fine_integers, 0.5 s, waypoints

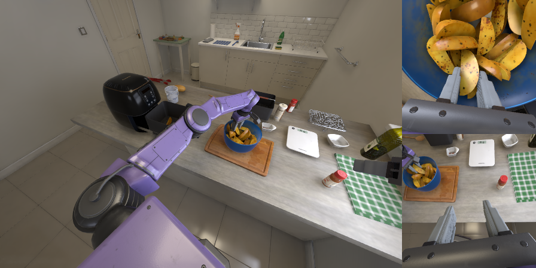R 481 -167 370, 60 24 -77, 37 -93 0, 50. L 700 248 99, 6 14 -99, -93 36 -1, 31. Base. Head 38 46. Camera 114 50 644, 54 43 -72, 62 -78 0
48105,-16733,36985,-27824,-5354,-10145,4994,70039,24836,9896,-17016,24784,1256,3129,0,0,0,6693,8029

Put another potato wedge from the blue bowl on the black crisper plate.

48064,-16736,37012,-27823,-5355,-10152,4994,67777,24282,22479,-19599,22234,73,2818,-6,-1,0,6678,8029
